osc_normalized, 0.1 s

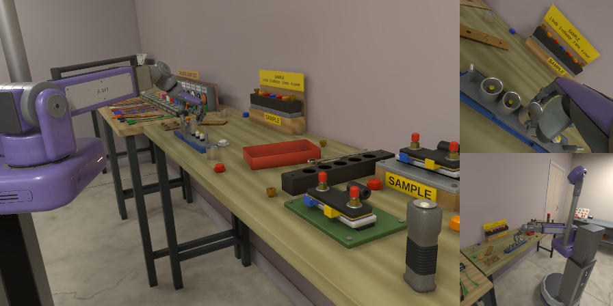R 362 561 76, 0 -1 -100, 91 42 0, 32, tips 16 21 122, 24 68 123, 6 68 123, -8 29 64, -17 31 56. Base. Camera 540 -893 387, -3 96 -29, 100 1 -8

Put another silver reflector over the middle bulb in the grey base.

[-0.001, 0.001, -0.026, 0.000, 0.000, 0.000, 0.63, 0.000, 0.000, 0.000, 0.000, 0.000, 0.000, 0.000, 0.000, 0.000, 0.000, 0.000, 0.000, 0.000, 0.000, 0.000, 0.000, 0.000, 0.000]
